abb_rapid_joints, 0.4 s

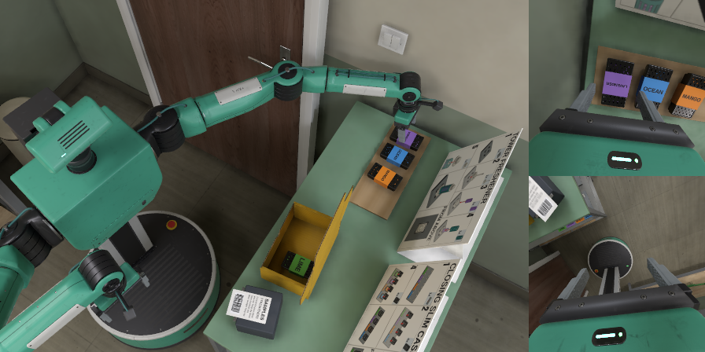R joints 120 44 -85 124 -57 99 -97, 395 -154 286, 0 0 -100, 0 -100 0, 110. L joints 94 71 -98 35 98 -79 -24, 549 866 71, 17 5 -98, 22 -97 -1, 78. Torso joints 576. Base. Camera 932 -167 1567, -36 34 -87, 73 69 -3
T_ROB_R: MoveAbsJ [120.3,44.2,-85.3,123.5,-57.3,98.7,-97.2], vmax, fine, tool0;
T_ROB_R: g_MoveTo 110.0;
T_ROB_L: MoveAbsJ [94.5,70.5,-98.4,34.6,98.0,-79.0,-23.5], vmax, fine, tool0;
T_ROB_L: g_MoveTo 78.0;
Set_torso [575.6];
Set_base [0.0,0.0,0.0];

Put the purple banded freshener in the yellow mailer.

T_ROB_L: MoveAbsJ [92.2,69.8,-97.9,33.3,99.1,-77.6,-24.2], vmax, fine, tool0;
T_ROB_L: g_MoveTo 71.0;
Set_base [-0.1,0.0,0.0];
